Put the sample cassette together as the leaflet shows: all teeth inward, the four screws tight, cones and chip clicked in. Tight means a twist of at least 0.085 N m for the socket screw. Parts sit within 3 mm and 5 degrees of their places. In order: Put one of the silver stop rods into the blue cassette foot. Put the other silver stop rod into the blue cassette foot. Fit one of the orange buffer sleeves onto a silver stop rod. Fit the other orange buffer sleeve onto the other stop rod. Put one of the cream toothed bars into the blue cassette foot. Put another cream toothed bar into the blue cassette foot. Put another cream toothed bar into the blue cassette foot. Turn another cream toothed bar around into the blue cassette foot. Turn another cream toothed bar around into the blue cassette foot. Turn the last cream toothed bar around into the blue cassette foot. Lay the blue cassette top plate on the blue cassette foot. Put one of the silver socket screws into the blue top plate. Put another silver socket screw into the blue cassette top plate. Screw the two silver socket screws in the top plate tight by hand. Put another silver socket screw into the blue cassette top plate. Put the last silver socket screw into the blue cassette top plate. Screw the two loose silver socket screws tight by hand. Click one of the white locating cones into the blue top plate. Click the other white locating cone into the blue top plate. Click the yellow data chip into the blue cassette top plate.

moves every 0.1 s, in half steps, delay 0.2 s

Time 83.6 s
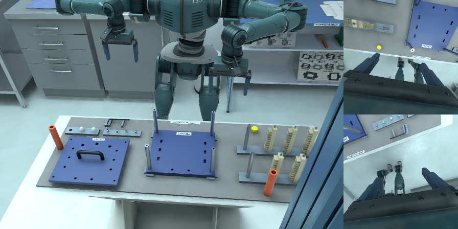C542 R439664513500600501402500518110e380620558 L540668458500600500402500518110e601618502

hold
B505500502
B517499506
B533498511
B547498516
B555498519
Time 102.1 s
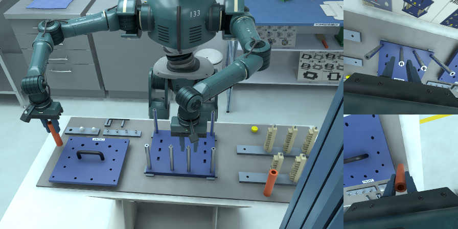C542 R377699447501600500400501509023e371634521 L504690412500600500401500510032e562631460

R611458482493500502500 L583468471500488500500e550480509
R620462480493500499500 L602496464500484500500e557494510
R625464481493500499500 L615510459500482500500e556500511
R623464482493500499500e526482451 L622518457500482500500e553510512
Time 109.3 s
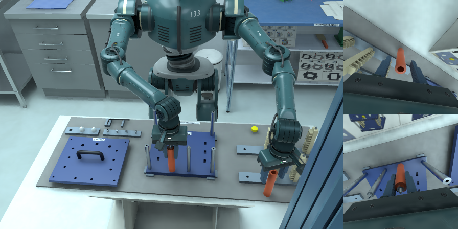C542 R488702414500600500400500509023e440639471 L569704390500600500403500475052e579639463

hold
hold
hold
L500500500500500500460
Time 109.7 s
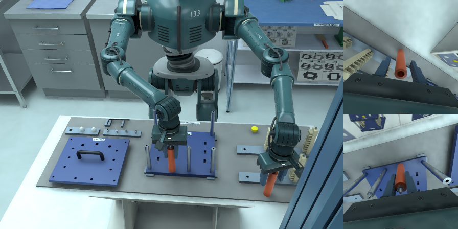C542 R488702414500600500400500509023e440639471 L569707389500600500403500475052e579640463

L500500500500500500460
L500500500500500500460
L500500500500500500462
hold
hold
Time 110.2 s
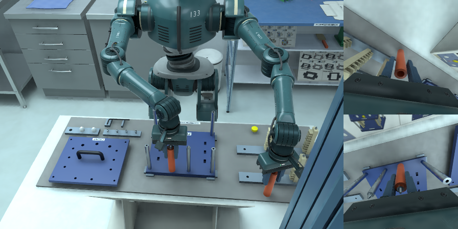C542 R488702414500600500400500509023e440639471 L569707390500600500403500475029e579640463

hold
hold
R500502500500500500519
hold
hold
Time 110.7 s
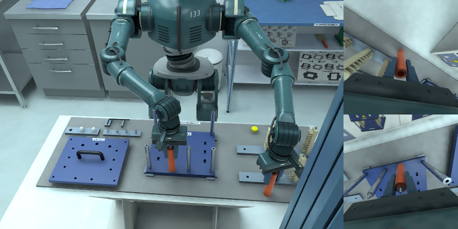C542 R488702414500600500400500509024e440639471 L569707390500600500403500475024e579640463

hold
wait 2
R500492500 L500494500
R500480500 L500482500
R497458500 L497462500
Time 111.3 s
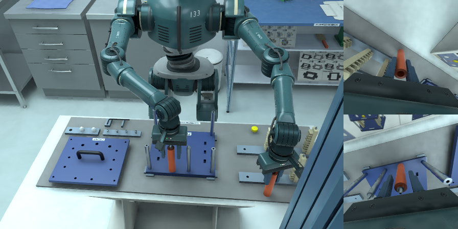C542 R489702414500600500400500509042e440639471 L569707390500600500403500475024e579640463

R496436502 L490446505
R483422504500506500500 L474430512498504499500
R465422507500518500500 L452422522494508500500
R438438510500534500500 L429416531492512501500
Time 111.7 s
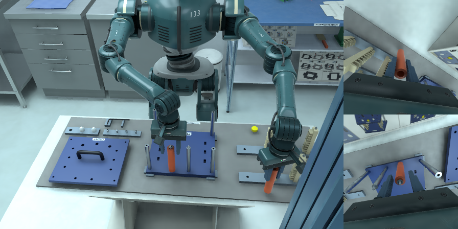C542 R488694414500600500400500509042e439635471 L569700390500600500403500475024e581637463

R413466515500552500500 L418412537492514501500
R392494518501564498500e404488523 L411412539492514501500
R380516520501568498500 L409414538490514502500
R377528521500570500500 L404420541489514501500
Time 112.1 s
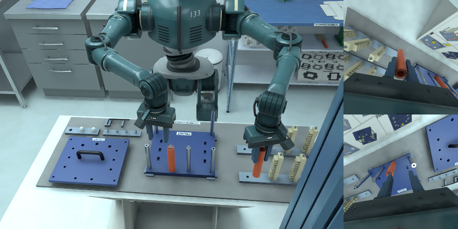C542 R476682416500600499405500532042e427628473 L556683396500600495401499483024e588627466

R375536522502576501500 L398428545489516501500
R377542521502578501500 L394444546489516498500e471464497
R377544521500576500500 L391462547489516498500e463466494
R382542520500570500500 L394480546489516498500
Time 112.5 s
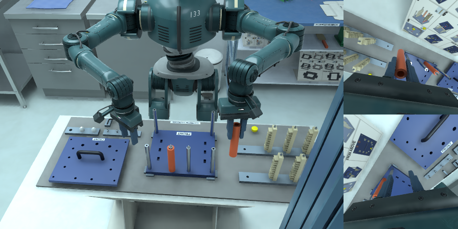C542 R451686420500600500434500575042e406629481 L536666404499599486400498493024e587619467

R391540520500566500500 L403490543490516499500
R403538517502560501500 L418498535490514499500
R417534513500556500500 L437500527492510501500
R438532510500542500500 L457504519494506500500
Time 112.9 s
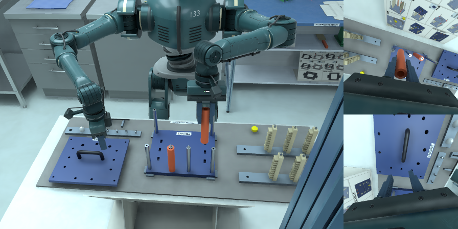C542 R426695424500600500480500598042e392633491 L514661414498598478400499505024e579614465

R461534506 L479506509
R482532503 L495508503
R494522500
R500510500
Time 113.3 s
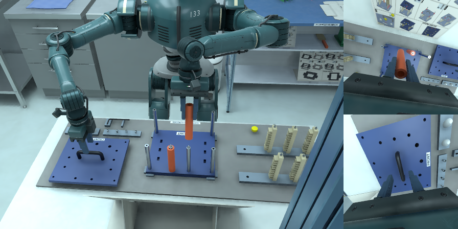C542 R413702427500600500509500600042e386636496 L504661418497597474401500510024e574613464

L500500500
hold
hold
hold
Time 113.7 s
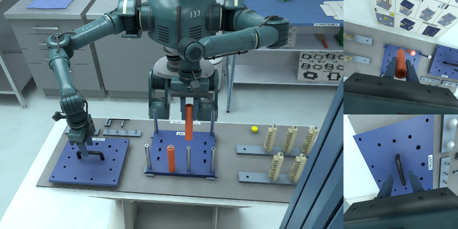C542 R412706427500600500509500600042e386637496 L504662418497597474401500510024e574613464

hold
L500514500
L500528500
L501536498
L500532497500502500500
L500526500
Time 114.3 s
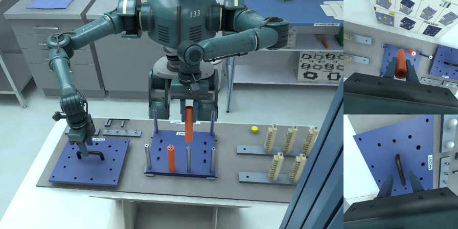C542 R412706427500600500509500600042e386637496 L504665418497597475401500510024e574615464

L500516500
L500512500
L500510500
L498508499
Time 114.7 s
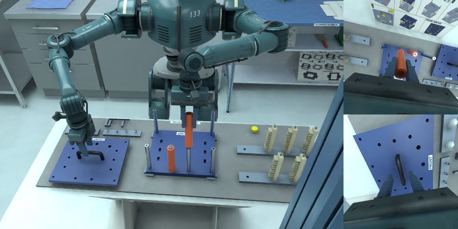C542 R412706427500600500509500600042e386637496 L504670418497597475401500511024e574617463

L500504497
L500502494503500500500
L499500492506500500500
L498498490514500499500
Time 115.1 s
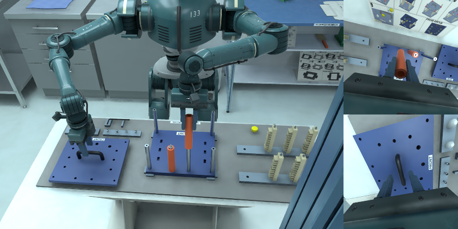C542 R412706427500600500509500600042e386637496 L504672418497597475401500511024e574618463

L498498487523500498500
L498502487525500498500
L499504489523500498500
L500502494514500499500
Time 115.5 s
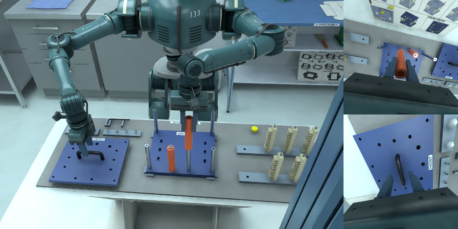C542 R412706427500600500509500600042e386637496 L504672415498599484401500511024e570619462

R500500500 L500500497
hold
hold
L500508497503500500500
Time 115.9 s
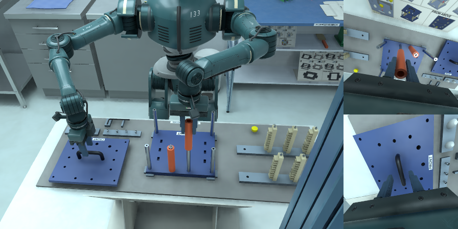C542 R412706427500600500509500600042e386637496 L504673414499600495401499511024e565620461

L500518494508500499500
L498534496508500499500
L500550497
L501566498501500498500
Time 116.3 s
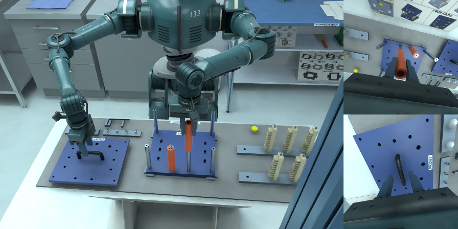C542 R412706427500600500509500600042e386637496 L504674413499600498401499511024e563622461

L501578498
L498580499
L500574500
L500558500
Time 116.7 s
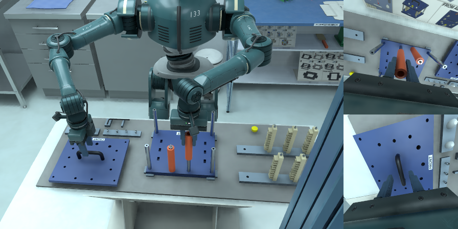C542 R412706427500600500509500600042e386637496 L504687413500600500401500511024e562628460

L500544500
L500528500
L500516500
L500506500
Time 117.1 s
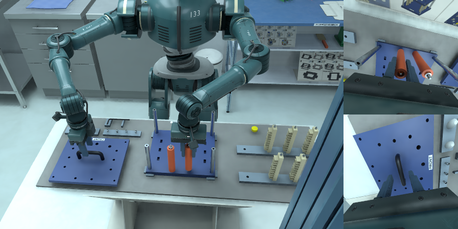C542 R412706427500600500509500600042e386637496 L503700413500600500401500511024e561635460

L500502500
hold
hold
L500500500500500500518
hold
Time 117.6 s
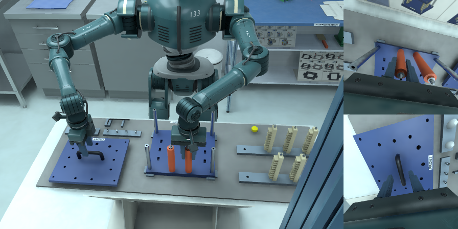C542 R412706427500600500509500600042e386637496 L503702413500600500401500511024e561636460

hold
hold
hold
hold
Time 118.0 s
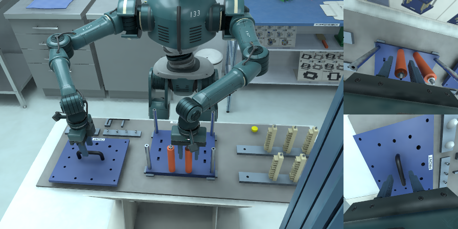C542 R412706427500600500509500600042e386637496 L503702413500600500401500511042e561636460

L500492500
L500476500
L503452500
L507428504
L525412508500500500504
